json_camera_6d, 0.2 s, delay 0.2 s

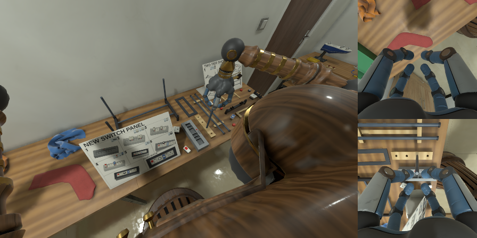R 202 -84 673, 0 62 78, -30 75 -59, 32, tips 0 -25 179, 26 0 179, 0 26 179, -26 0 179. L -814 255 288, 0 62 78, 85 -41 33, 30, tips 0 25 179, 25 0 179, 0 -25 179, -25 0 179. Base. Head -32 51. Camera 1534, 0 -62 -78
{"right": {"position": [0.202, -0.084, 0.673], "rotation": [0.955, 0.234, -0.182, -0.296, 0.747, -0.595], "gripper": 0.032, "thumb": [0.000, -0.025, 0.179], "index": [0.026, 0.000, 0.179], "middle": [0.000, 0.026, 0.179], "ring": [-0.026, 0.000, 0.179]}, "left": {"position": [-0.814, 0.255, 0.288], "rotation": [-0.527, -0.664, 0.530, 0.850, -0.411, 0.330], "gripper": 0.030, "thumb": [0.000, 0.025, 0.179], "index": [0.025, 0.000, 0.179], "middle": [0.000, -0.025, 0.179], "ring": [-0.025, 0.000, 0.179]}, "base": [0.000, 0.000, 0.000], "head": [-0.556, 0.895]}

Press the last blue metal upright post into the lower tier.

{"right": {"position": [0.202, -0.075, 0.684], "rotation": [0.955, 0.234, -0.182, -0.297, 0.747, -0.595], "gripper": 0.032, "thumb": [0.000, -0.025, 0.179], "index": [0.026, 0.000, 0.179], "middle": [0.000, 0.026, 0.179], "ring": [-0.026, 0.000, 0.179]}, "left": {"position": [-0.814, 0.255, 0.288], "rotation": [-0.527, -0.664, 0.530, 0.850, -0.412, 0.330], "gripper": 0.030, "thumb": [0.000, 0.025, 0.178], "index": [0.025, 0.000, 0.179], "middle": [0.000, -0.025, 0.179], "ring": [-0.025, 0.000, 0.179]}, "base": [0.000, 0.000, 0.000], "head": [-0.555, 0.895]}
